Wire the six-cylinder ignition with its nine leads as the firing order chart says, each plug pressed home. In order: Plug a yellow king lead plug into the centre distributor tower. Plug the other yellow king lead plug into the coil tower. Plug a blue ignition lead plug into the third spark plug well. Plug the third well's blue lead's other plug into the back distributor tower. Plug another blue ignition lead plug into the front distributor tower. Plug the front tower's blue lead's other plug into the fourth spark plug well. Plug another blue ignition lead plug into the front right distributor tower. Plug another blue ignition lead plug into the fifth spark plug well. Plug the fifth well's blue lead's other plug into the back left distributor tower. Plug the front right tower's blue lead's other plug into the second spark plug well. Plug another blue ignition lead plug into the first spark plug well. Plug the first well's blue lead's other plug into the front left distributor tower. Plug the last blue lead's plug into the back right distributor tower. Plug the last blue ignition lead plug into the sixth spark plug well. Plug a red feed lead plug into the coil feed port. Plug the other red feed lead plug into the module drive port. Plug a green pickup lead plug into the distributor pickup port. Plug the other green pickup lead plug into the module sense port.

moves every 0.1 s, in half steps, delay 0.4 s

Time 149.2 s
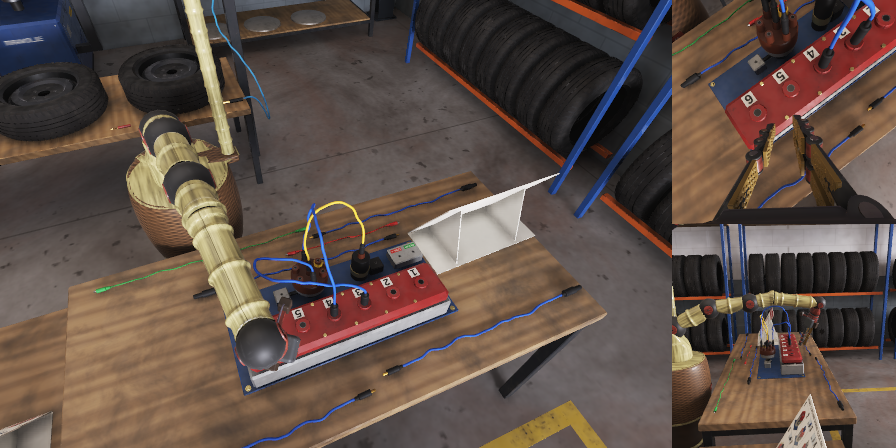C548 R479715348499593536599506486028e424645413

R519482471477434499500
R528486468481432500500
R537490469484432499500
R546500473487432498500
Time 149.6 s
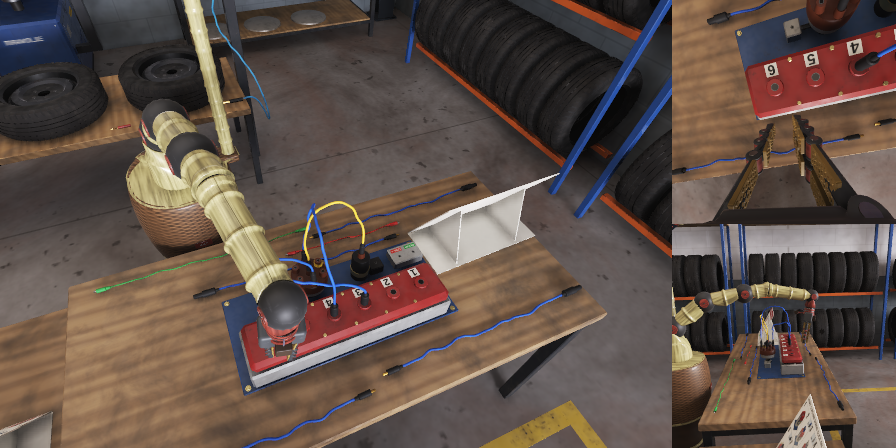C548 R478711344486598511596510528028e427632422

R550510478489432495500
R556522487490430493500
R558532495490430493500
R564542504489430491500
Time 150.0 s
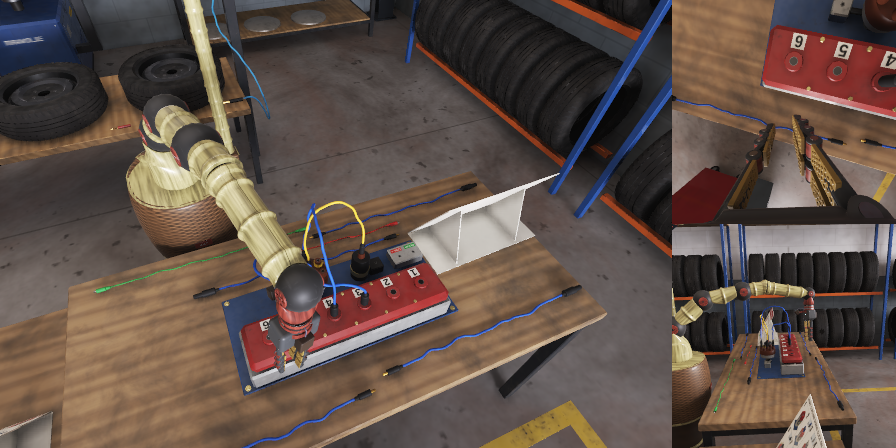C548 R485709337486599492573515567028e430629426

R570550510492432487500
R574562515494432487500
R576572519497432486500
R576582519498434484500
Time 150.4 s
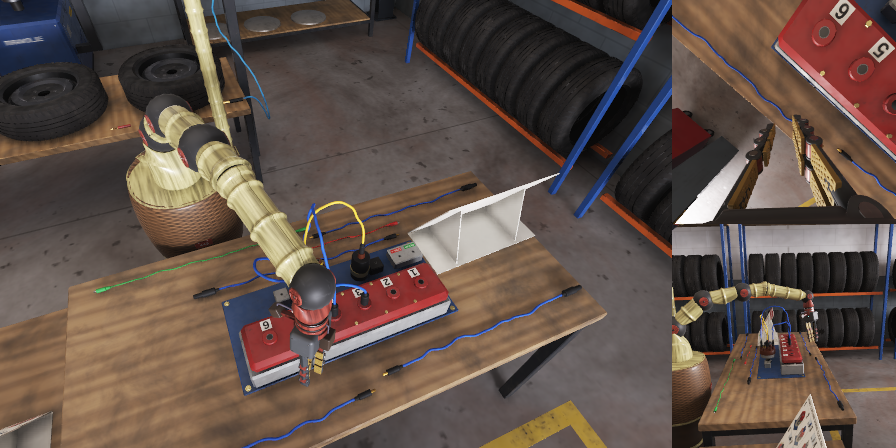C548 R497715333497598481533519592028e432631428

R570584517500438486500
R557582511500450488500
R543576507499464490500
R527560503500478493500
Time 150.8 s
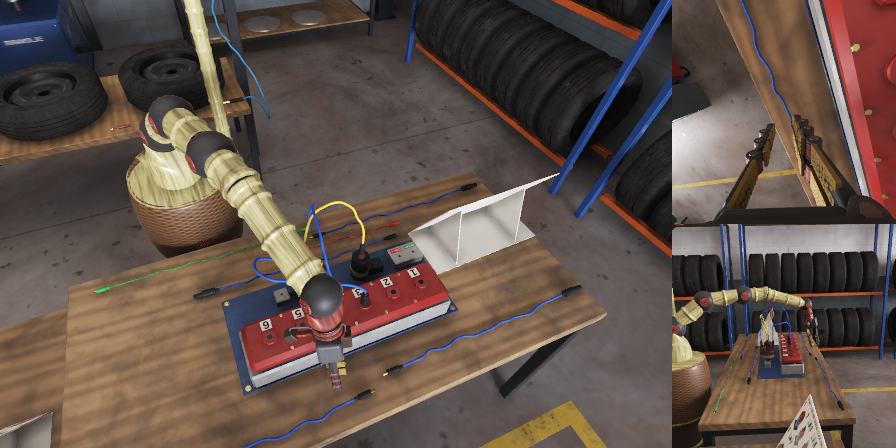C548 R513728336514597481489520597028e435636428

R512542500
R503518499499496497500
hold
hold
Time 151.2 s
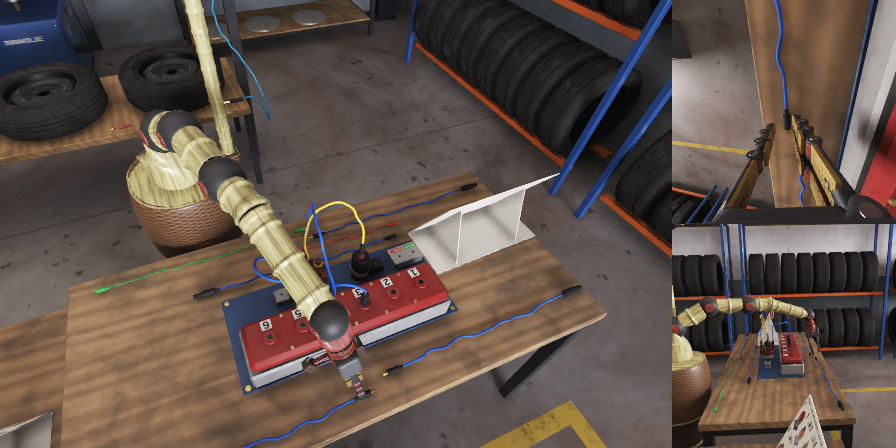C548 R524746337525596488460522589028e439651424

hold
R495500504
R495502504
R493506503500502500500
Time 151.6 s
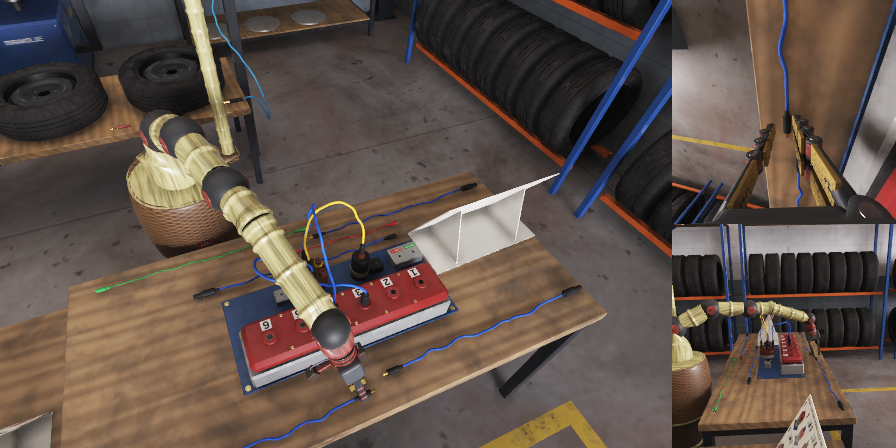C548 R525750337527596489458522588028e440657423

R493508503
R493508503500502500500
R494508501
R494506501500502500500
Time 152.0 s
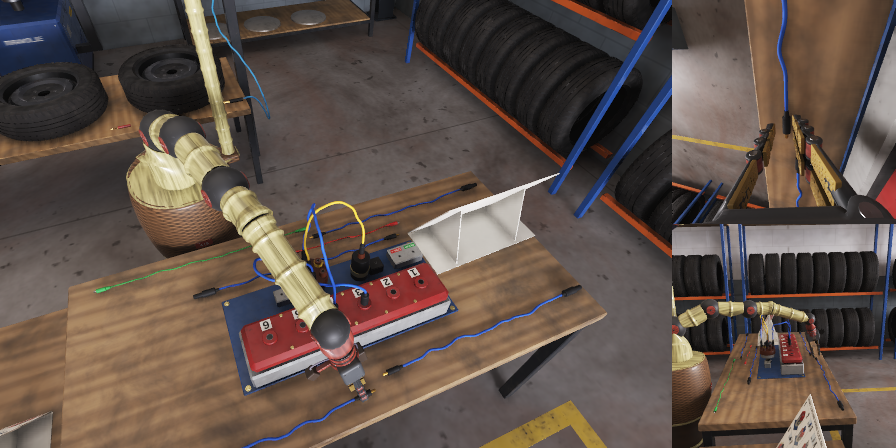C548 R525750337527596489458522588028e440657423

R493506503
R494504501
R496506502
R501506503
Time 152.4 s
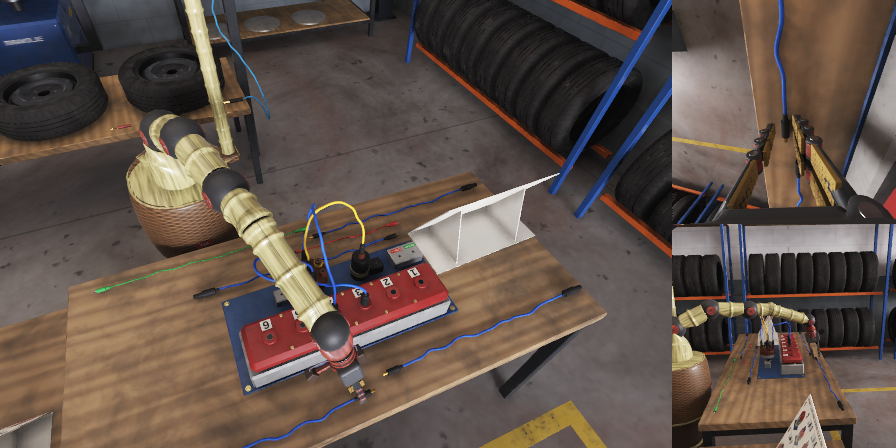C548 R525753336526596489459522589028e440658423

R504506505
R504506505
R502504504
R502504504
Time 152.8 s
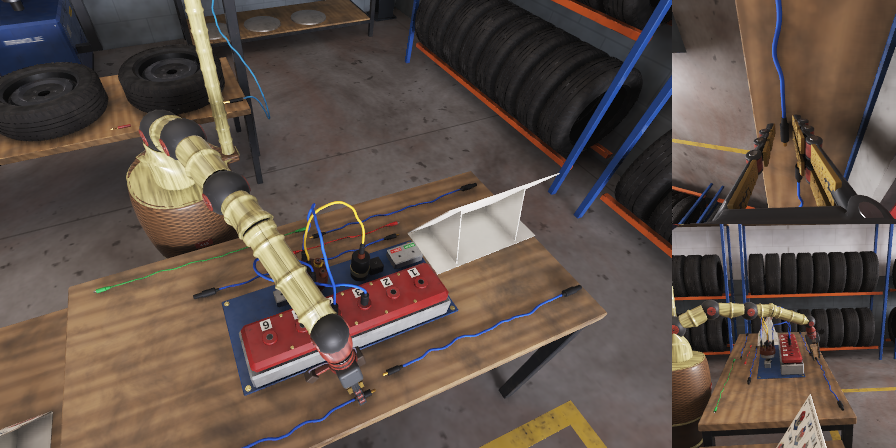C548 R525755336526596489459522589028e440660422

R495496504
hold
hold
hold
